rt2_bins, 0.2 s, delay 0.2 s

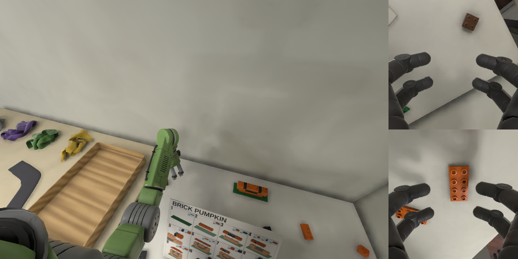R 138 -539 784, 1 1 -100, -96 -28 -1, 55, tips 18 -35 135, 18 35 135, -18 35 135, -18 -35 135. L 540 178 901, 0 0 -100, 77 64 0, 55, tips 18 35 135, 18 -36 135, -18 -35 135, -18 35 135. Base. Camera 114 9 1622, 72 9 -69, 13 -99 0

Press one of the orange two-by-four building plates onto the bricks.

0 128 128 128 128 128 128 144 128 128 128 128 128 128 128 128 128 128 128 128 128 128 128 128 128 128 144 128 128 128 128 128 128 128 128 128 128 128 128 128 128 128
